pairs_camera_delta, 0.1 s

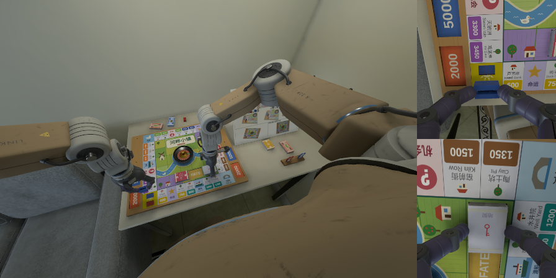R 4 140 665, -1 63 77, 29 74 -61, 40, tips 0 -28 146, 0 28 146. L -253 188 530, 0 63 78, 96 -22 18, 24, tips 0 21 145, 0 -20 146. Base. Camera 637, 0 -63 -78

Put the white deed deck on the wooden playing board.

R: position x=+0 y=-3 z=-4 grip=+6 thumb thumb_x=+0 thumb_y=-4 thumb_z=+0 index index_x=+0 index_y=+4 index_z=+0 | L: grip=-15 thumb thumb_x=+0 thumb_y=-10 thumb_z=-3 index index_x=+0 index_y=+15 index_z=-5 | base forward=+0 left=+0 turn_left=+0.0
